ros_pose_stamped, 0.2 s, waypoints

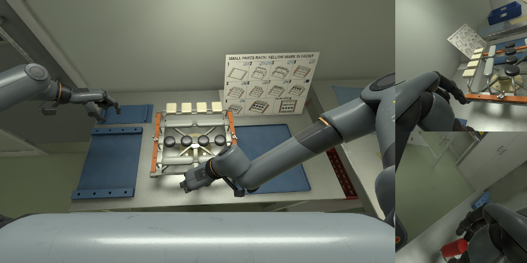R 269 1 102, 14 1 -99, -29 96 -3, 39, tips 17 18 123, 26 75 124, 6 74 124, -13 40 66. L 493 322 231, -12 -23 -97, -64 76 -11, 24, tips 17 -18 124, 26 -74 125, 6 -44 75, -13 -40 66. Base. Head 0 60. Camera 117 0 753, 50 0 -87, 0 -100 0
right_pose: {position: {x: 0.2694, y: 0.0009, z: 0.1024}, orientation: {x: -0.146, y: 0.987, z: -0.006, w: 0.070}}
right_gripper: {position: 0.0394}
right_thumb: {thumb_x: 0.0171, thumb_y: 0.0183, thumb_z: 0.1235}
right_index: {index_x: 0.0261, index_y: 0.0747, index_z: 0.1244}
right_middle: {middle_x: 0.0056, middle_y: 0.0739, middle_z: 0.1242}
right_ring: {ring_x: -0.0131, ring_y: 0.0403, ring_z: 0.0662}
left_pose: {position: {x: 0.4934, y: 0.3220, z: 0.2310}, orientation: {x: 0.333, y: -0.934, z: 0.091, w: 0.095}}
left_gripper: {position: 0.0242}
left_thumb: {thumb_x: 0.0169, thumb_y: -0.0185, thumb_z: 0.1239}
left_index: {index_x: 0.0260, index_y: -0.0745, index_z: 0.1250}
left_middle: {middle_x: 0.0056, middle_y: -0.0439, middle_z: 0.0749}
left_ring: {ring_x: -0.0131, ring_y: -0.0400, ring_z: 0.0664}
base: {forward: 0.0000, left: 0.0000, turn_left: 0.000}
head: {pan: -0.002, tilt: 1.046}

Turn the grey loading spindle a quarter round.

right_pose: {position: {x: 0.2695, y: 0.0008, z: 0.1024}, orientation: {x: -0.146, y: 0.987, z: -0.006, w: 0.070}}
right_gripper: {position: 0.0332}
right_thumb: {thumb_x: 0.0171, thumb_y: 0.0221, thumb_z: 0.1227}
right_index: {index_x: 0.0260, index_y: 0.0715, index_z: 0.1243}
right_middle: {middle_x: 0.0056, middle_y: 0.0706, middle_z: 0.1241}
right_ring: {ring_x: -0.0131, ring_y: 0.0403, ring_z: 0.0667}
left_pose: {position: {x: 0.4937, y: 0.3226, z: 0.2306}, orientation: {x: 0.333, y: -0.934, z: 0.091, w: 0.095}}
left_thumb: {thumb_x: 0.0165, thumb_y: -0.0177, thumb_z: 0.1237}
left_index: {index_x: 0.0260, index_y: -0.0745, index_z: 0.1249}
left_middle: {middle_x: 0.0056, middle_y: -0.0439, middle_z: 0.0748}
left_ring: {ring_x: -0.0133, ring_y: -0.0405, ring_z: 0.0665}
base: {forward: 0.0000, left: -0.0001, turn_left: 0.000}
head: {pan: -0.001, tilt: 1.046}
